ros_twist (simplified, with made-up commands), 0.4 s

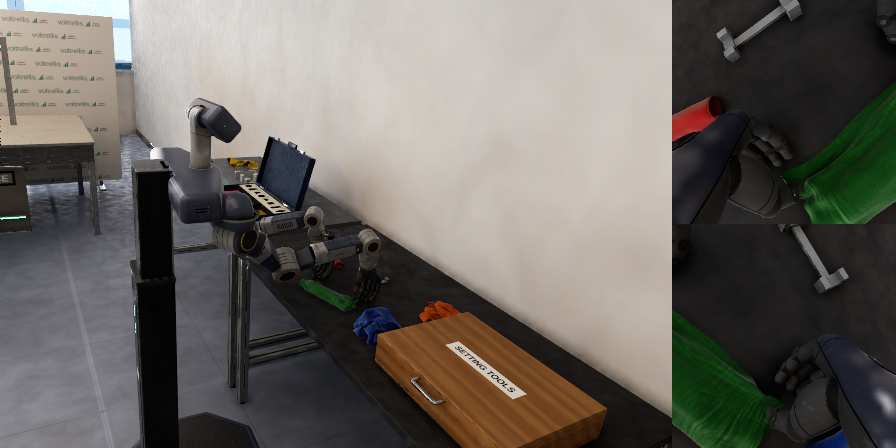R 578 -81 874, -38 -13 -91, 79 47 -40, 26, tips 15 26 124, 21 67 125, 4 67 125, -12 67 122, -28 70 109. L 508 114 875, -38 -13 -91, -91 -13 40, 26, tips 15 -26 124, 21 -67 125, 4 -67 125, -13 -68 121, -27 -70 109. Base. Camera -312 -1577 1799, 43 83 -35, 90 -43 8

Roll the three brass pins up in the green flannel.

right_twist: {linear: {x: 0.009, y: 0.002, z: 0.009}, angular: {x: 0.00, y: 0.00, z: 0.00}}
right_gripper: {position: 0.026}
right_thumb: {thumb_x: 0.000, thumb_y: 0.000, thumb_z: 0.000}
right_index: {index_x: 0.000, index_y: 0.000, index_z: 0.000}
right_middle: {middle_x: 0.000, middle_y: 0.000, middle_z: 0.000}
right_ring: {ring_x: 0.000, ring_y: 0.000, ring_z: 0.000}
right_little: {little_x: 0.000, little_y: 0.000, little_z: 0.000}
left_twist: {linear: {x: 0.007, y: 0.005, z: 0.008}, angular: {x: 0.00, y: 0.00, z: 0.00}}
left_gripper: {position: 0.027}
left_thumb: {thumb_x: 0.000, thumb_y: 0.000, thumb_z: 0.000}
left_index: {index_x: 0.000, index_y: 0.000, index_z: 0.000}
left_middle: {middle_x: 0.000, middle_y: 0.000, middle_z: 0.000}
left_ring: {ring_x: 0.000, ring_y: 0.000, ring_z: 0.000}
left_little: {little_x: 0.000, little_y: 0.000, little_z: 0.000}
cmd_vel: {linear: {x: 0.000, y: 0.000}, angular: {z: 0.000}}
